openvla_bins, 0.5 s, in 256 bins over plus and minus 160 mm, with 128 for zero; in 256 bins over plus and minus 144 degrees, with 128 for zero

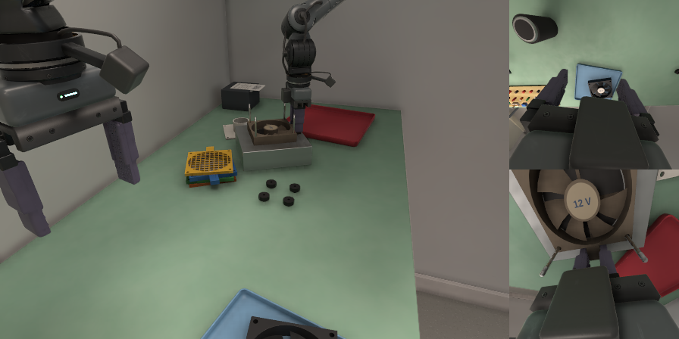R 125 -130 965, 2 87 50, -17 -49 86, 22. L -175 24 336, 2 87 50, 53 -43 73, 94. Base. Camera 453, -2 -87 -50

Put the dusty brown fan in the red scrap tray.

128 114 120 128 128 128 1 128 128 128 128 128 128 255 128 128 128
